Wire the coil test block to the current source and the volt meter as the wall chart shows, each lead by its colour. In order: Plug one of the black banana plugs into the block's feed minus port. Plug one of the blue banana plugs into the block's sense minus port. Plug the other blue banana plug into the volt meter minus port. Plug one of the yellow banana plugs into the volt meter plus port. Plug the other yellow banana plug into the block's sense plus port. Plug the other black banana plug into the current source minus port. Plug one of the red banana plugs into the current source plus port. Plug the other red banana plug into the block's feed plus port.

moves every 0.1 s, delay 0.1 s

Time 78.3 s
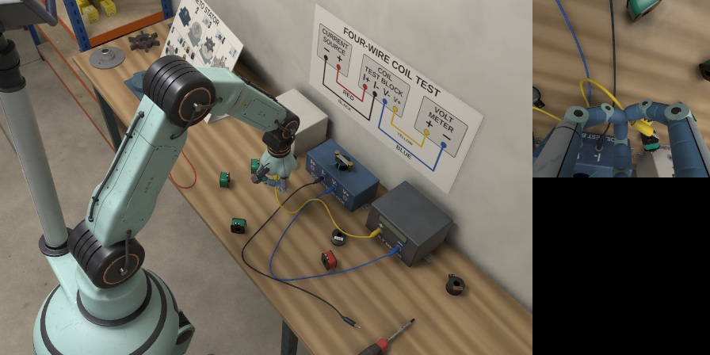C550 R509771464500600501474499597000t500500633i510507633m492504632e459648423

R539501482500540500500t500520479i473483471m525486472
R539504482500539500500t500520480m525486473
R538510482500538499500
R533519485500533499500t500522477i471482467m527485468
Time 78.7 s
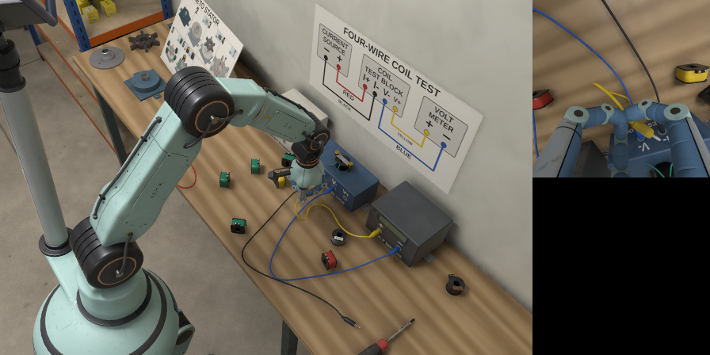C550 R526772456500600501533499594000t500500632i509507632m492504632e468652421

R529527489501527499500t500520480i473483472m525486473
R523529496501518499500t500522477i471482467m527485468
R516525501500510499500t500520480i473483472m525486473
R510516502500505499500
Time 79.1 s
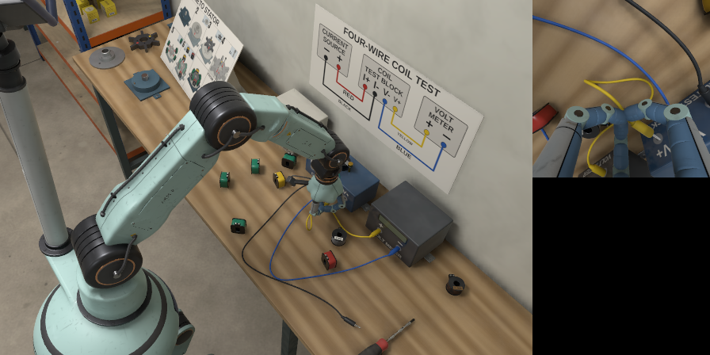C550 R537783453501600501564499577000t500500632i509507632m492504632e478661421

R505508502t500518483i476485476m523487477
R502503502500500500500
Rt500517484i477486478m521488479
R500500500t500513488i481488483m517491484
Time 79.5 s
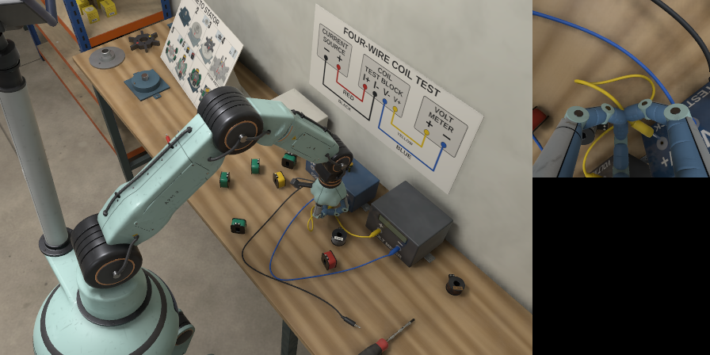C550 R540787453501600501566498575000t500500632i510507633m492504632e481666423

Rt500512489i483489485m516491486
hold
hold
Rt500513489i482489485m516492486
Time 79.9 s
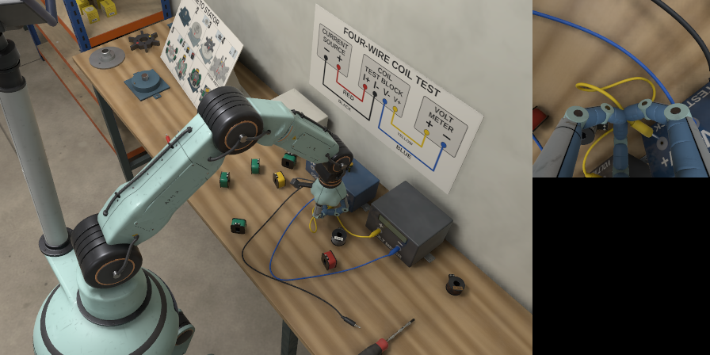C550 R540787453501600501566498575000t500500633i510507633m491504632e481666423

hold
hold
R501500501499501501500
R503500502498502502500
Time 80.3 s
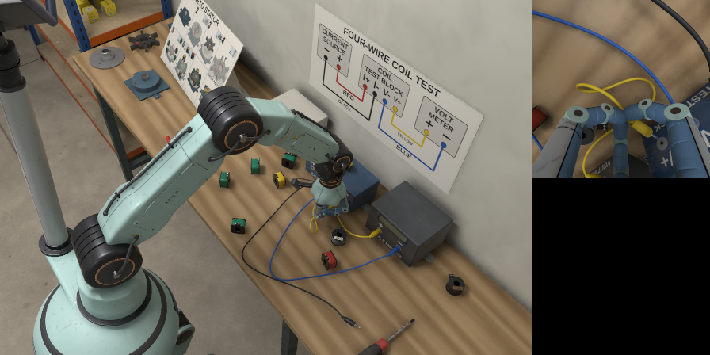C550 R540787453501600501566499575000t500500633i510507633m491504632e481666423

R504499503498502502500
R503499503498503502500
R503500502498503502500
R504500502499502502500
